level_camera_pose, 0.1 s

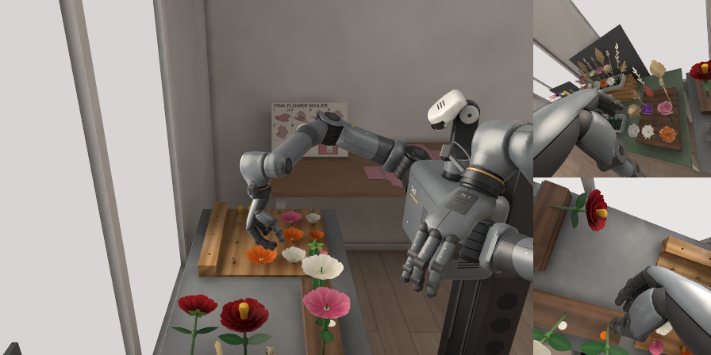R 20 681 1044, 66 69 -30, -66 72 21, 20, tips 17 29 124, 25 65 125, 6 65 125, -13 40 67. L 273 438 599, -1 100 0, 80 1 60, 96, tips 17 13 122, 29 -106 123, 6 -107 125, -18 -107 121. Base. Camera 910, 0 42 91, 100 1 0
R505670511566569470434572521020t500500500i500500500m500500500r500500500 L568610400499600500580501560096t500500500i500500500m500500500r500500500 B500500500

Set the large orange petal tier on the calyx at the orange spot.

R500676521566569470435572522020t500499500r500500499
